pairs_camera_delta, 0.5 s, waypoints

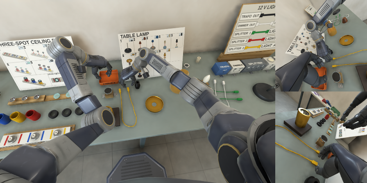R -58 -43 782, 0 55 83, -98 16 -10, 31, tips 15 24 125, 24 70 126, 6 70 125, -10 40 66, -21 39 60. L -178 -84 649, 0 55 83, -83 47 -31, 31, tips 15 -23 124, 24 -69 125, 6 -69 125, -10 -40 66, -22 -39 60. Base. Camera 688, 0 -55 -84

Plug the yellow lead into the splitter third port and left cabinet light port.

R: position x=+0 y=+1 z=+4 rotation rx=+0.3 ry=-0.1 rz=+0.0 grip=-3 thumb thumb_x=+0 thumb_y=+2 thumb_z=+0 index index_x=+0 index_y=-1 index_z=+0 middle middle_x=+0 middle_y=-1 middle_z=+0 ring ring_x=+0 ring_y=+0 ring_z=+0 little little_x=+0 little_y=+0 little_z=+1 | L: position x=+1 y=+0 z=+0 grip=-4 thumb thumb_x=+0 thumb_y=-1 thumb_z=-1 index index_x=+0 index_y=+1 index_z=+0 middle middle_x=+0 middle_y=+0 middle_z=+0 ring ring_x=+0 ring_y=+0 ring_z=+0 little little_x=+1 little_y=+0 little_z=+0 | base forward=-1 left=+0 turn_left=+0.0
